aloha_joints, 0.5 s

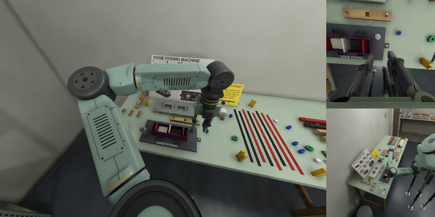R joints -30 110 76 124 66 91 -80, 526 -222 136, 0 0 -100, -29 -96 0, 36. Torso joints 618. Base. Camera 237 -12 551, 71 -11 -70, -15 -99 0
[-0.523, 1.912, 1.319, 2.164, 1.154, 1.582, -1.392, 0.30, 0.618, 0.000, 0.000, 0.000]

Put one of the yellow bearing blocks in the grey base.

[-0.177, 1.892, 1.354, 2.097, 1.189, 1.593, -1.754, 0.30, 0.618, 0.000, 0.000, 0.000]
